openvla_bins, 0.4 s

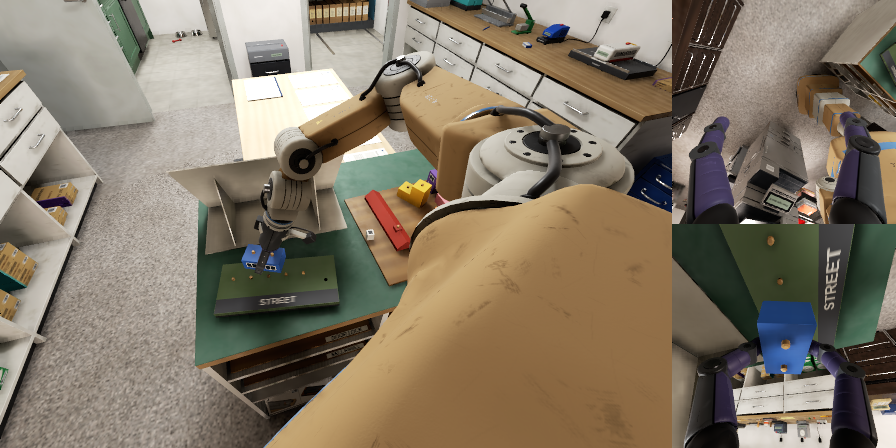R -170 77 673, -37 57 73, -14 74 -65, 42, tips 0 -29 146, 0 30 147. L -542 192 -121, 0 66 75, 56 -62 55, 126, tips 0 75 146, 0 -74 147. Base. Head -56 49. Camera 667, 0 -66 -75

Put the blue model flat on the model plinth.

81 153 145 129 99 95 56 128 128 128 128 128 128 128 128 128 128 128 128 255 128 128 128 128 128 128 128 128 128 128 128
